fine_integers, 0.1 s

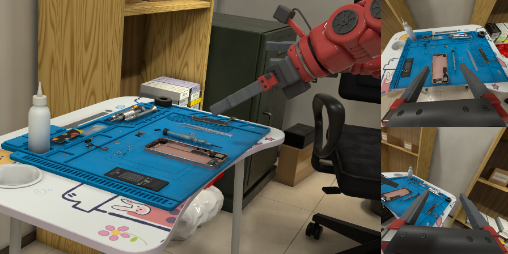R 526 -322 158, 91 41 -7, 42 -88 21, 80. L 522 -88 105, 79 1 -62, 2 -100 0, 80. Camera 220 717 337, 39 -86 -31, -89 -44 10
52599,-32223,15796,-20878,-6904,-20365,8000,52186,-8767,10472,-28179,-219,-13725,8000

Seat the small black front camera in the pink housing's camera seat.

done
